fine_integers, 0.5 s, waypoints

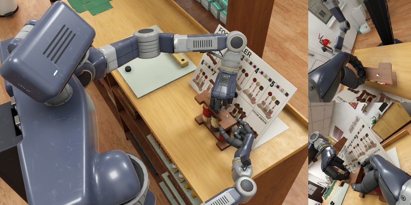R 512 1 996, -13 99 0, 99 13 0, 33, tips 15 13 124, 15 78 125, 6 45 63, -10 43 56, -22 42 51. L 513 84 1020, 1 0 -100, 75 67 1, 22, tips 15 -28 124, 24 -65 125, 6 -65 125, -10 -43 56, -22 -42 51. Base. Camera 90 -535 1972, 18 60 -78, 91 -40 -10
51164,51,99604,-11112,-12693,-11132,3288,1523,1349,12439,1494,7800,12527,616,4473,6265,-995,4285,5594,-2181,4172,5082,51326,8406,102010,12830,28609,50,2237,1537,-2779,12385,2355,-6521,12494,563,-6511,12490,-1001,-4301,5587,-2184,-4187,5077,0,0,0

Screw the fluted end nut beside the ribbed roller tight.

51135,75,99576,-11105,-12712,-11118,1788,1598,4348,11744,1846,4802,11733,617,4475,6256,-1006,4309,5575,-2136,4152,5126,51345,8406,101921,5746,30924,94,3366,1545,-2167,12422,2373,-7191,12526,567,-7180,12518,-1001,-4201,5687,-2184,-4187,5177,3,-3,-3
